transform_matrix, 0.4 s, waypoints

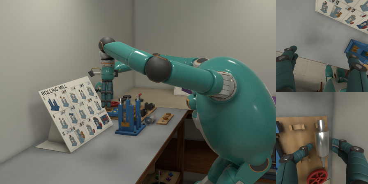R 698 -335 860, 32 -9 -94, 91 -25 34, 49, tips 0 -34 145, 12 32 146, -12 32 147. L 536 230 1029, 0 0 -100, 0 -100 0, 126, tips 0 75 145, 12 -74 147, -12 -74 147. Base. Camera 313 1592 1369, 7 -97 -22, -100 -7 -1
right matrix: 0.272 0.907 0.323 0.698 0.962 -0.255 -0.095 -0.335 -0.004 0.336 -0.942 0.860; gripper: 0.049; thumb: 0.000 -0.034 0.145; index: 0.012 0.032 0.146; middle: -0.012 0.032 0.147
left matrix: 1.000 0.000 0.000 0.536 0.000 -1.000 0.000 0.230 0.000 0.000 -1.000 1.029; gripper: 0.126; thumb: 0.000 0.075 0.145; index: 0.012 -0.074 0.147; middle: -0.012 -0.074 0.147
base: 0.000 0.000 0.000

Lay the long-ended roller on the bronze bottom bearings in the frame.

right matrix: 0.263 0.909 0.324 0.705 0.965 -0.247 -0.092 -0.337 -0.004 0.337 -0.942 0.838; middle: -0.012 0.033 0.147
